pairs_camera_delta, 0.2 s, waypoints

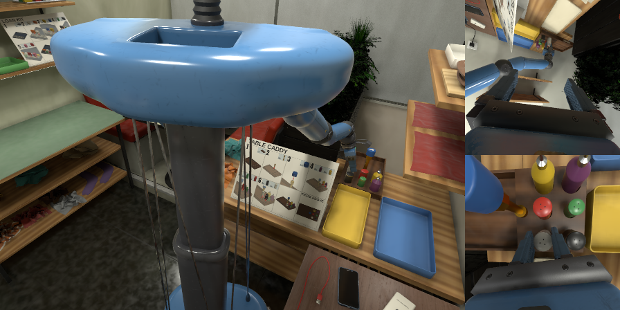R 620 62 1414, 35 84 41, -32 52 -79, 36. L 91 -268 1250, 82 54 17, 19 -55 81, 94. Base. Camera 915, 2 -83 -56

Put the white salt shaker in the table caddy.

R: position x=+0 y=+5 z=+4 rotation rx=+0.0 ry=+0.0 rz=-0.1 grip=-4 | L: position x=+0 y=+0 z=+0 | base forward=+0 left=+0 turn_left=+0.0
